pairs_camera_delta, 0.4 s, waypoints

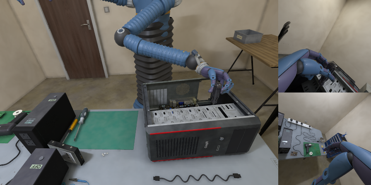R -558 -502 805, 10 83 55, -76 42 -50, 116, tips 15 -27 139, 23 111 142, 6 111 142, -11 112 137. L 325 -11 620, -28 75 -60, -93 -5 37, 29, tips 15 -19 145, 24 -63 142, 7 -62 141, -10 -36 58. Camera 598, -9 -83 -55

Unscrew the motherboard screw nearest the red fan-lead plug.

R: position x=+0 y=+0 z=+0 | L: position x=-2 y=+3 z=+1 rotation rx=-1.6 ry=-23.4 rz=-15.6 grip=-15 thumb thumb_x=-1 thumb_y=-17 thumb_z=+0 index index_x=-2 index_y=+11 index_z=-4 middle middle_x=+0 middle_y=+9 middle_z=-4 ring ring_x=+0 ring_y=+0 ring_z=+0
